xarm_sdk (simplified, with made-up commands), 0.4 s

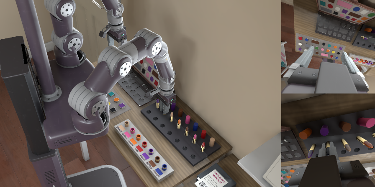R 437 3 46, -1 -1 -100, 28 -96 0, 13. L 294 276 254, 1 0 -100, 35 -94 0, 94. Base. Camera -28 -1000 1260, 23 67 -71, 94 -33 -1
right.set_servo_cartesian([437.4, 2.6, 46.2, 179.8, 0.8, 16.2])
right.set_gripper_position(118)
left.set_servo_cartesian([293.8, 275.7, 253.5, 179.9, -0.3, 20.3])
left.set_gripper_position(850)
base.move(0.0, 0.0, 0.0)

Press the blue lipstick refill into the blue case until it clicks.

right.set_servo_cartesian([436.9, -0.8, 68.5, 179.8, 0.8, 16.2])
right.set_gripper_position(0)
left.set_servo_cartesian([294.0, 275.7, 253.5, 180.0, -0.3, 20.3])
base.move(0.1, 0.0, 0.0)
